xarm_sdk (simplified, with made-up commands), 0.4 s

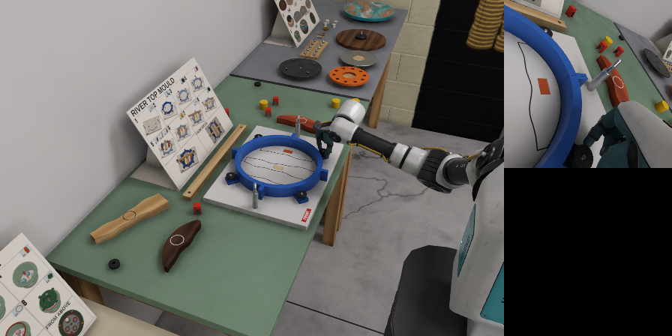R 480 -623 50, -1 0 -100, 71 -70 -1, 19, tips 16 23 124, 15 69 126, 7 45 69, -10 41 63, -21 40 56. Base. Camera 203 648 970, 31 -72 -61, -92 -39 -1
arm.set_servo_cartesian([479.9, -623.5, 50.0, -179.6, 0.2, 45.4])
arm.set_gripper_position(169)
arm.move_thumb(15.6, 23.0, 124.4)
arm.move_index(15.0, 69.0, 125.8)
arm.move_middle(6.8, 45.0, 69.1)
arm.move_ring(-9.6, 41.1, 62.7)
arm.move_little(-21.3, 40.3, 56.4)
base.move(0.0, 0.0, 0.0)

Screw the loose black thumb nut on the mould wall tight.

arm.set_servo_cartesian([479.6, -623.8, 49.6, -179.6, 0.2, 45.4])
arm.set_gripper_position(46)
arm.move_thumb(-1.2, 33.3, 123.6)
arm.move_index(31.6, 58.9, 125.0)
arm.move_middle(6.8, 45.0, 69.2)
arm.move_ring(-9.6, 41.1, 62.9)
arm.move_little(-20.7, 40.4, 55.5)
base.move(0.1, 0.1, 0.0)
